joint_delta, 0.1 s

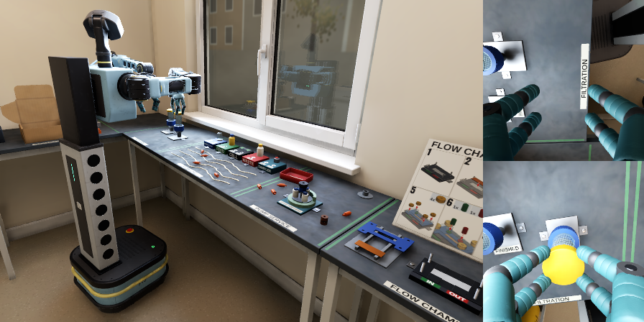R joints 91 11 -85 81 -90 95 -1, 478 16 163, 0 0 -100, -32 -95 0, 28, tips 19 -22 130, 19 22 130, -19 22 131, -19 -22 131. L joints 115 40 -101 130 -72 82 -105, 323 87 190, 0 -1 -100, -97 23 0, 53, tips 19 35 131, 19 -35 131, -19 -35 131, -19 34 131. Torso joints 665. Base. Camera -649 -1373 505, 74 58 -35, 63 -78 3

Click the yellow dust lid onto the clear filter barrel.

R493503495504495493500485t499521492i504467484m504466482r504534482 L500500500500500500500501t500499500i500500500m500500500r500500500 B500500500
